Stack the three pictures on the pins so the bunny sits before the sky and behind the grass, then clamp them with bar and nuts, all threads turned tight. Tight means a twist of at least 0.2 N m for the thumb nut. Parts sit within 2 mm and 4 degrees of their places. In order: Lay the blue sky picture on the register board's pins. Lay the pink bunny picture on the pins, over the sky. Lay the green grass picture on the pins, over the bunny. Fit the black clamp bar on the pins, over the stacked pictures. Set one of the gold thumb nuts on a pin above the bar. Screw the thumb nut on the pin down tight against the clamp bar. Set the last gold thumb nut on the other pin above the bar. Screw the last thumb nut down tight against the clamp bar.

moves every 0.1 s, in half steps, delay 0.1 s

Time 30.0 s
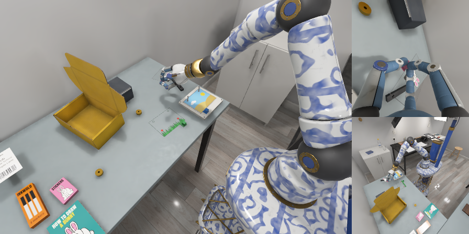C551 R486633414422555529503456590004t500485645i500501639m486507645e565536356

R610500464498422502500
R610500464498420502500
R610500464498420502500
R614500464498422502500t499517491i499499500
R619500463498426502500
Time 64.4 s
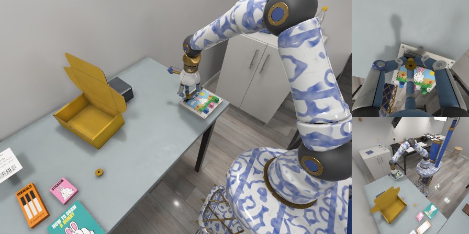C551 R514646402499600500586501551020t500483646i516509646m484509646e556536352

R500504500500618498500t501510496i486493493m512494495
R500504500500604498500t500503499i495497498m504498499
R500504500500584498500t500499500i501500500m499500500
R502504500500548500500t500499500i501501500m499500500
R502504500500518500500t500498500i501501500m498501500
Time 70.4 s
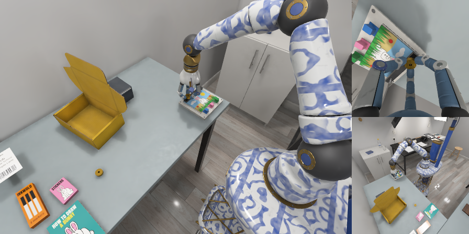C551 R514646402500600500419500559020t500483646i516510646m485509646e570540361

R500498498500618500500
R500500498500618498500
R500500498500618498500e474490482
R500500498500618500500
R500500498500618500500
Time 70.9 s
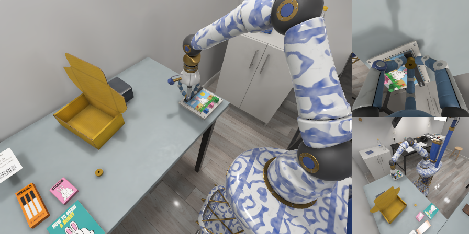C551 R514646402500600500516500599020t500483646i516510646m485510646e563537356

R500500498500618498500
R500500500500620498500
R500500500500620498500e474496482
R500500498500618498500
R500500498500614498500t500511495i488492494m511491494
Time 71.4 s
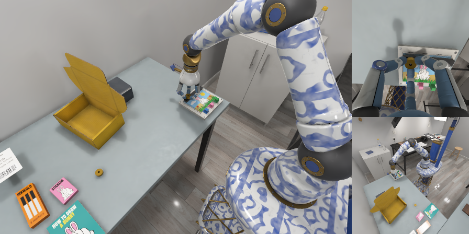C551 R514646402500600500596500529020t500482646i516510646m485510646e555535351

R500500500502602498500t500504498i496497498m504497498
R502500500502582500500t500499500i500501500m499500500
R502500500500548500500t500499500i500501500m499501500
Rt500499500i501502500m498501500
R500500500t500499500i502502500m498501500
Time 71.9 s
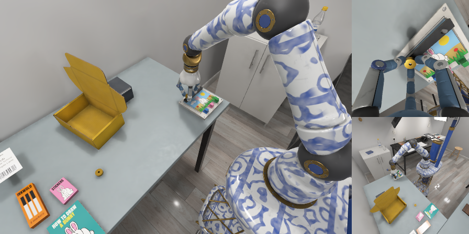C551 R514646401500600500587501450023t500480647i518510646m484511646e549535346

Rt500494500i505503500m495502500
Rt500493499i504502500m495502500
hold
R500500500500490500500t500498500m497501500
R500498500500462500500m498500501
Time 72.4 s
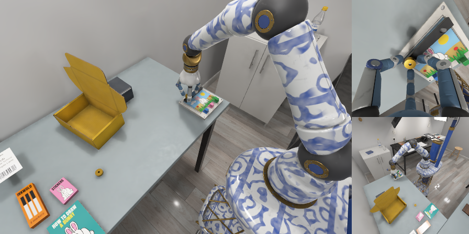C551 R514646401500600500586500450035t500473646i522513646m479513646e549535346

R500498500500430500500e522500513
R500500500500402500500i501500500
R500500500500388502500
R500500500500384502500
R502500500500382502500
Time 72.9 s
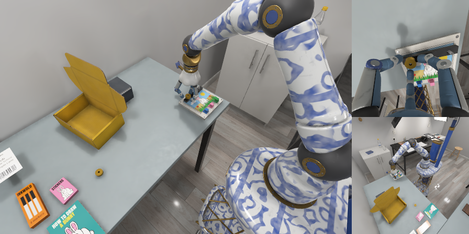C551 R514646401500600500599500517037t500473646i523513646m477513647e554535350

R500500500498380500500e533506525
R500498500498382500500
R500498502500384502500
R500500500500382502500
R500500500500382502500
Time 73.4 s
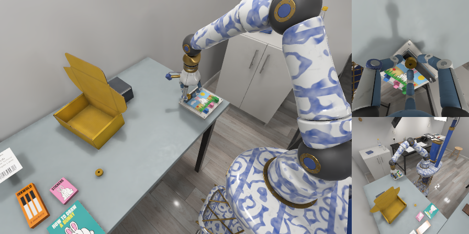C551 R514645402500600500530500595037t500473646i523513646m477513647e562537355

R500500500500382500500e531514523
R500500500500382500500
R500500500498382500500
R500498500498382500500
R500500500500382502500
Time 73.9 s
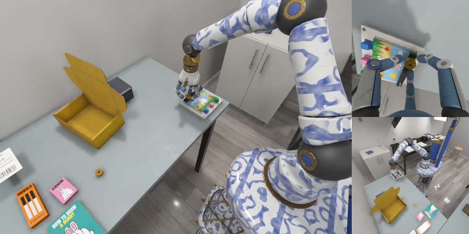C551 R514646401500600500428500570037t500473646i523513646m477513647e569540361

R502500500500384502500e531520521
R500500500500380500500
R500500500500382500500
R500500500500382500500
R500498500500382500500e527526520
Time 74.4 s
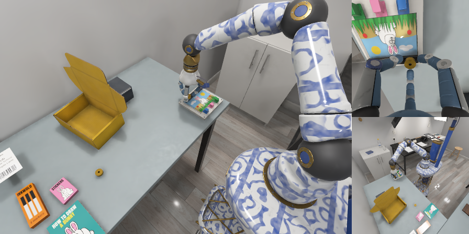C551 R514646402500600500406500467037t500473646i523513646m477513647e576545366

R500500500500382502500
R500500500500382502500
R500500498500382500500
R500500500500382500500e520528517
R500500500500386500500t500504500i497499500m504498500
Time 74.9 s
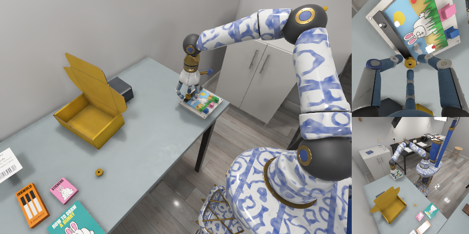C551 R514645401500600500487500401037t500473646i523513646m477513647e582552371

R500500500500400500500t500505500i496498500m505497500
R500500500500424500500
R500500500500460502500t500505500i496498500m505497499
Rt500505500i496498500m505497499
R500500500500498500500i496498500m505497500
